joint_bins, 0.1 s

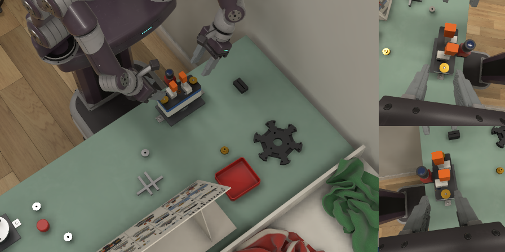R joints -9 10 23 123 62 37 41, 338 -24 188, -2 53 -85, 100 5 1, 46. L joints 13 9 28 119 49 43 35, 350 136 183, 2 -53 -85, -100 0 -2, 46. Torso joints 676. Base. Camera 1168 -433 1833, -37 23 -90, 58 81 -3

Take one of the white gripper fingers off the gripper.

128 128 128 128 129 128 128 124 128 128 128 128 128 128 128 125 128 128 128 128
